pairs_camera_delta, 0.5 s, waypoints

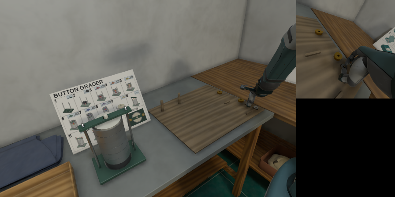R 560 34 930, -6 80 60, 53 -49 69, 7, tips 18 31 106, 18 62 108, 6 44 67. Base. Camera 586, -11 -85 -51

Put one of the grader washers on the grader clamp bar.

position x=-60 y=-43 z=-53 rotation rx=+0.1 ry=-0.1 rz=+0.0 grip=-7 thumb thumb_x=+0 thumb_y=+3 thumb_z=-2 index index_x=+1 index_y=-6 index_z=-3 middle middle_x=+0 middle_y=+0 middle_z=-4 | base forward=+0 left=+0 turn_left=+0.0
